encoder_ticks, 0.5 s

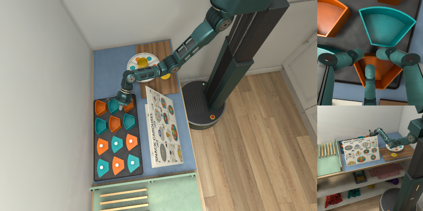R joints -15 41 65 31 -66 116, 677 202 68, 34 1 -94, -32 -94 -13, 25, tips 0 -21 152, 18 10 152, -18 10 152. Torso joints 694. Base. Camera 434 668 1117, 1 -37 -93, -99 14 -6
1877,2519,2789,2401,1293,3365,25,0,-21,152,18,10,152,-18,10,152,694,0,0,2048

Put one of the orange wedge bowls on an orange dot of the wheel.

1878,2511,2742,2411,1342,3339,16,0,-16,152,14,8,152,-14,8,152,694,0,0,2048
